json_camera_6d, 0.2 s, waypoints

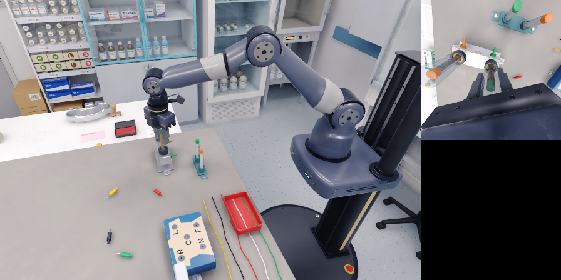R -175 -5 967, -1 79 61, 76 40 -50, 32. Base. Camera 730, 1 -79 -61
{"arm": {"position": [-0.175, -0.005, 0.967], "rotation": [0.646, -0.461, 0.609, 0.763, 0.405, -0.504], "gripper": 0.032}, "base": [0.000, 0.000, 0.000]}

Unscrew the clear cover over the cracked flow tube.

{"arm": {"position": [-0.175, -0.005, 0.966], "rotation": [0.465, -0.538, 0.703, 0.885, 0.295, -0.361], "gripper": 0.000}, "base": [0.000, 0.000, 0.000]}
